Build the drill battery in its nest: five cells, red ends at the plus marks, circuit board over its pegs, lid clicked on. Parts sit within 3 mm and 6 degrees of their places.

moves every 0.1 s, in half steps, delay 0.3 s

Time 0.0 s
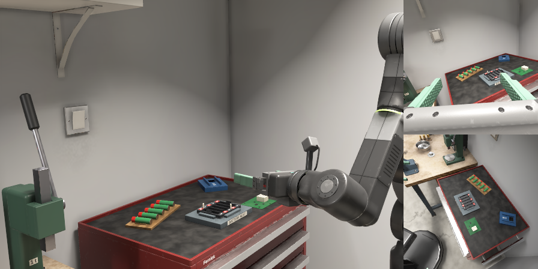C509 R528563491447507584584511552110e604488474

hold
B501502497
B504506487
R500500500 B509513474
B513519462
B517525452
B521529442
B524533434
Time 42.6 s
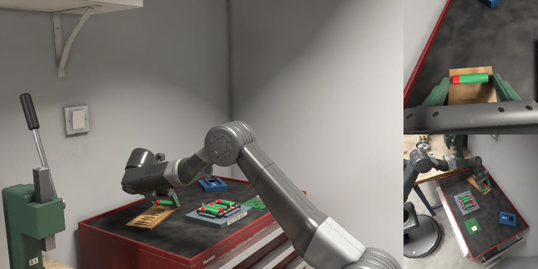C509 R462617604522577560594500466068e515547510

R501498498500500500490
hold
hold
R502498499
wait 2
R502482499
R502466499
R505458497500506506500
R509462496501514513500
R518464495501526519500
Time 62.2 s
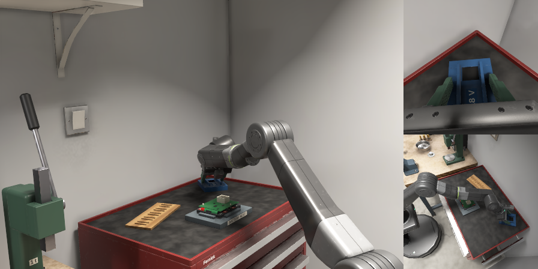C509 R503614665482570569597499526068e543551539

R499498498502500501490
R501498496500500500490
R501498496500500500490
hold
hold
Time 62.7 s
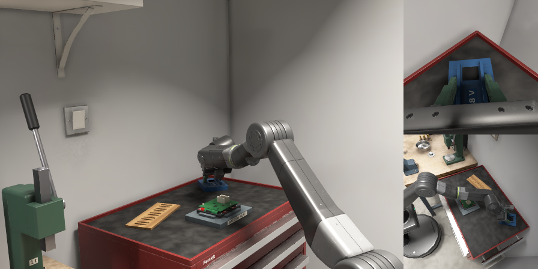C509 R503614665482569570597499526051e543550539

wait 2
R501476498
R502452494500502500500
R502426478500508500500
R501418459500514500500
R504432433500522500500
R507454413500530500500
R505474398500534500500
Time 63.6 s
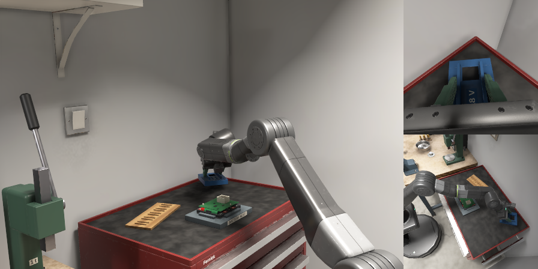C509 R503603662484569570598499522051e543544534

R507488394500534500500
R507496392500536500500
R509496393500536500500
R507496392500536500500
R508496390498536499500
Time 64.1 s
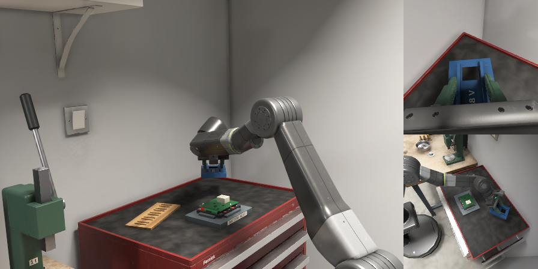C509 R505594638504569572600500494051e545529516

R508496390498536499500
R508498390498536499500
R508500390498536499500
R505504391500534500500
R504518404500528500500
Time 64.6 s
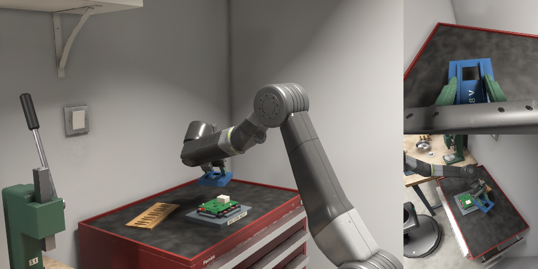C509 R507593609528569567593500462051e545522501

R505530421498522499500
R504536449498514499500
R503532476
R501520490
R501506496
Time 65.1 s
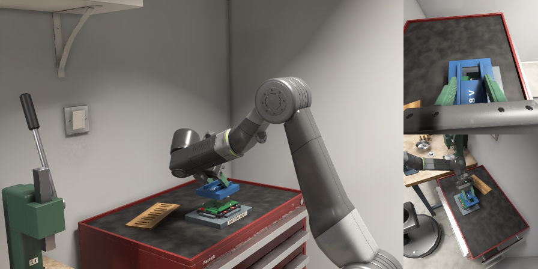C509 R509598584543569558580500440051e543520493

hold
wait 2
R502500499
R502500501
hold
hold
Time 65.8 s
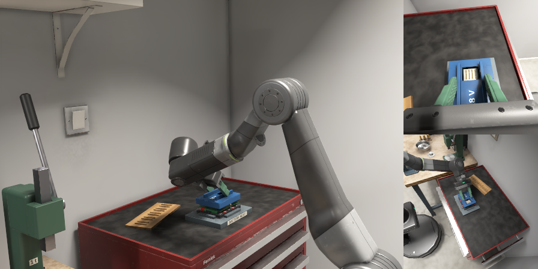C509 R509601583544569557579500439051e542520493

R502498499
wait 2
R501504498499500502500
R501510498
R502512499
R502510499
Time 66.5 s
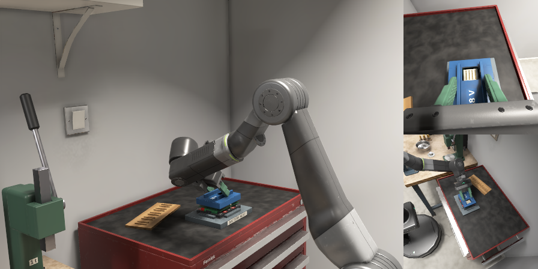C509 R509602583544569557579500439051e542520493

R501510498
R501508498
R501508498
R502506499
R502510499
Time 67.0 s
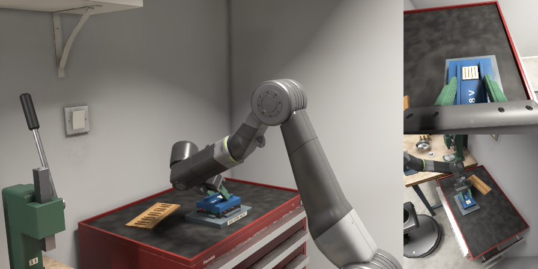C509 R509605583544570557579500439051e541521494

R504514501
R504522501
R505528504
R505534504
R507540506
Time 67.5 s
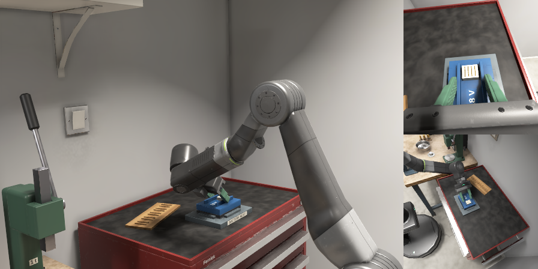C509 R509607583544569558579500439051e541521495

hold
R507538504
R505528504
R504518501
R502508499
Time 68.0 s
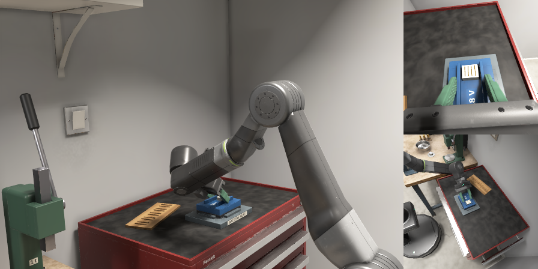C509 R509607583544568559579501439051e540522495

R501500498
R501494498
R502490499
R502488499
hold
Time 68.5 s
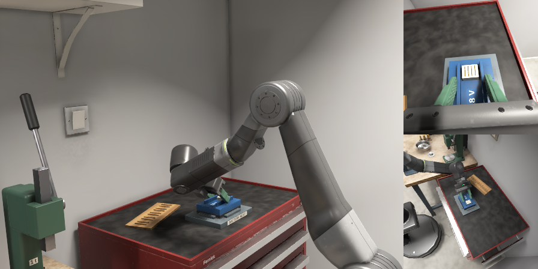C509 R509607583544569557579500439051e541521494

hold
hold
R501502498
R501506498
R501504498
R501502498502500499516
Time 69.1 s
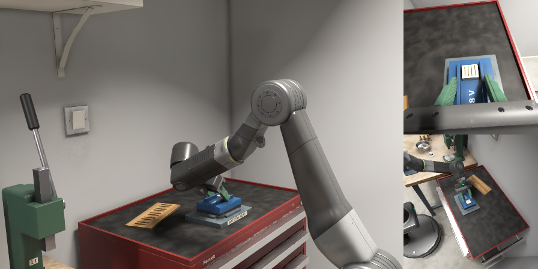C509 R509606583543570557579500439051e541521494

hold
R501500498500500500500
hold
hold
hold
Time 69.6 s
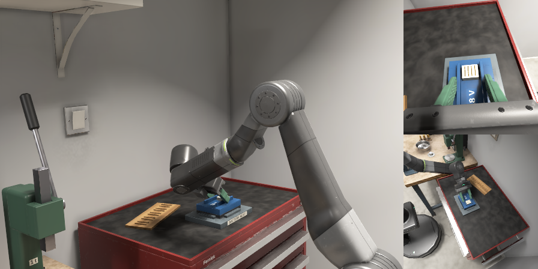C509 R509607583544569558579500439051e541521495

R501498498
R498478493
R494454484
R491430464
R491418450500500500540
R496418441500500500540
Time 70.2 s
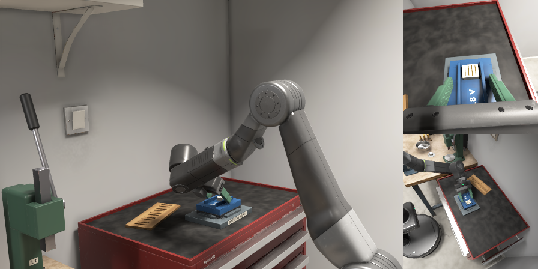C509 R508604582544569557579500439067e542520493

R499428444500500500540
R498446454500500500540
R498464468500500500540
R502482484500502500523
R504492495
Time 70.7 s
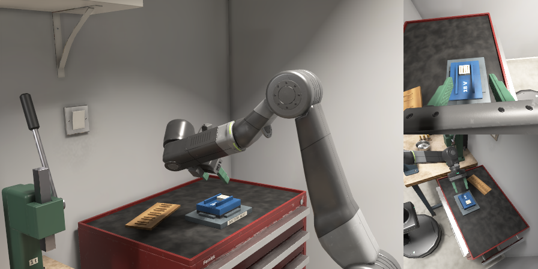C509 R506584569544569558580500440077e550514482

hold
hold
hold
hold
hold
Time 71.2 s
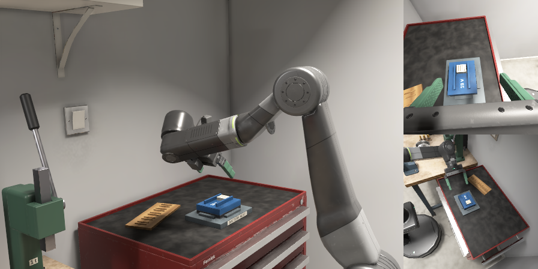C509 R506581566544569557579500439107e551514481

R501500498
hold
hold
hold
hold
hold
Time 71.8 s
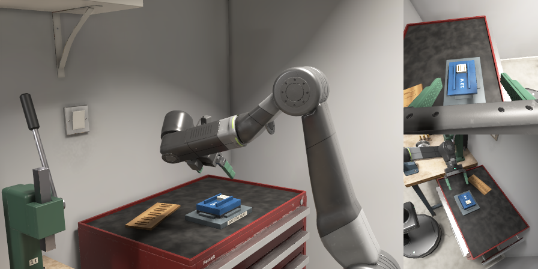C509 R506581566544569557579500439110e551514481

hold
hold
hold
hold
hold
